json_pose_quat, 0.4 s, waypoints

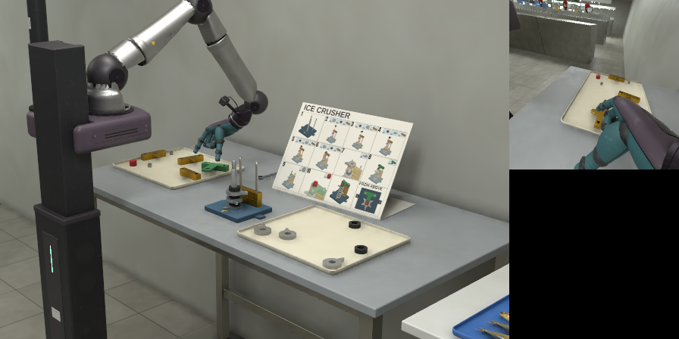R 418 -4 110, -48 3 -87, 6 100 0, 72, tips 15 -12 123, 15 105 124, 6 43 74, -10 40 66, -21 39 59. Base. Camera -1142 -1862 813, 66 69 -30, 72 -69 0
{"arm": {"position": [0.418, -0.004, 0.110], "rotation": [0.251, -0.029, -0.968, -0.008], "gripper": 0.072, "thumb": [0.015, -0.012, 0.123], "index": [0.015, 0.105, 0.124], "middle": [0.006, 0.043, 0.074], "ring": [-0.010, 0.040, 0.066], "little": [-0.021, 0.039, 0.059]}, "base": [0.000, 0.000, 0.000]}

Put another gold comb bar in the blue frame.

{"arm": {"position": [0.432, 0.100, 0.064], "thumb": [0.015, -0.013, 0.123], "index": [0.015, 0.106, 0.124], "middle": [0.006, 0.044, 0.074], "little": [-0.021, 0.039, 0.060]}}
